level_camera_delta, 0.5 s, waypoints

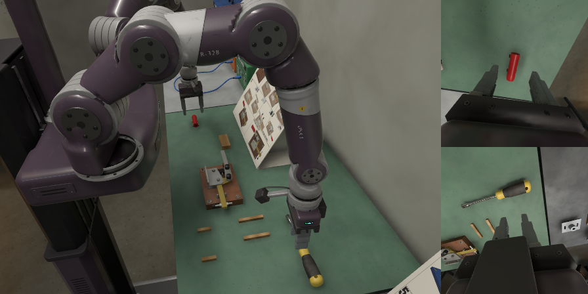R 149 624 477, 1 100 1, 5 1 -100, 29. L -156 687 1206, 0 100 -1, -98 0 -19, 63. Base. Camera 758, -3 59 80, 100 6 0

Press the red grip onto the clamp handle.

R504500492499500500500 L499509501501499500500 B500500500
